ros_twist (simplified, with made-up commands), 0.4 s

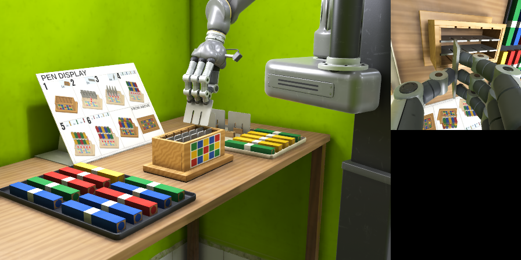R 519 92 192, -14 38 -91, -33 85 41, 0, tips 0 -12 176, 30 11 178, 0 10 178, -30 10 178. Base. Camera -644 863 433, 82 -53 -24, -54 -84 0

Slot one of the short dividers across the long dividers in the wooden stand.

twist: {linear: {x: -0.112, y: 0.171, z: -0.004}, angular: {x: 0.27, y: 0.10, z: 0.00}}
gripper: {position: 0.000}
thumb: {thumb_x: 0.000, thumb_y: 0.000, thumb_z: 0.000}
index: {index_x: 0.000, index_y: 0.000, index_z: 0.000}
middle: {middle_x: 0.000, middle_y: 0.000, middle_z: 0.000}
ring: {ring_x: 0.000, ring_y: 0.000, ring_z: 0.000}
cmd_vel: {linear: {x: 0.000, y: 0.000}, angular: {z: 0.000}}
